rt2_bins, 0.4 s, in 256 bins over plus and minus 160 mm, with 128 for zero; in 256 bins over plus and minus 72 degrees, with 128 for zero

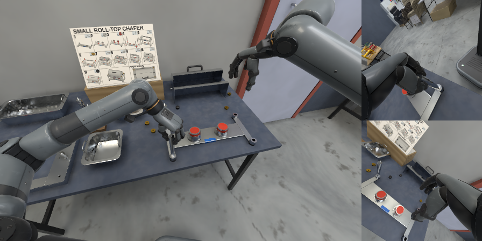R 605 -149 344, 1 0 -100, 90 44 1, 69, tips 17 4 124, 27 89 125, 6 89 125, -13 40 66. L 461 84 153, 0 0 -100, 19 98 1, 15, tips 16 -30 123, 25 -61 125, 6 -61 124, -14 -43 57. Base. Camera 130 9 602, 70 8 -71, 12 -99 0

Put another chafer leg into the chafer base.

0 117 128 134 128 128 134 74 128 128 128 128 128 128 128 128 128 128 128 128 128 128 139 128 128 128 211 127 134 129 128 125 129 128 125 129 128 128 128 128 128 128
